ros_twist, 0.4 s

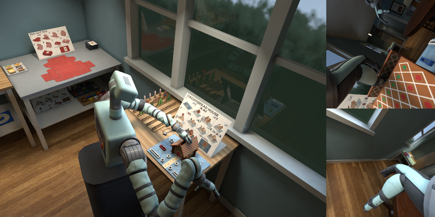R 307 -517 278, 0 0 -100, 70 -71 0, 81, tips 13 -10 103, 18 89 104, 3 90 105. L 459 -109 154, 43 -45 -78, -15 82 -55, 3, tips 12 -34 105, 18 -49 106, 3 -49 107. Base. Camera -182 -951 1297, 35 68 -64, 91 -42 5

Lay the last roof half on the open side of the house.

right_twist: {linear: {x: 0.000, y: 0.000, z: 0.000}, angular: {x: 0.00, y: 0.00, z: 0.00}}
right_gripper: {position: 0.081}
right_thumb: {thumb_x: 0.000, thumb_y: 0.000, thumb_z: 0.000}
right_index: {index_x: 0.000, index_y: 0.000, index_z: 0.000}
right_middle: {middle_x: 0.000, middle_y: 0.000, middle_z: 0.000}
left_twist: {linear: {x: 0.000, y: 0.000, z: 0.000}, angular: {x: 0.00, y: 0.00, z: 0.00}}
left_gripper: {position: 0.005}
left_thumb: {thumb_x: 0.001, thumb_y: 0.008, thumb_z: 0.000}
left_index: {index_x: -0.002, index_y: -0.023, index_z: 0.003}
left_middle: {middle_x: 0.001, middle_y: -0.029, middle_z: 0.005}
cmd_vel: {linear: {x: 0.000, y: 0.000}, angular: {z: 0.000}}
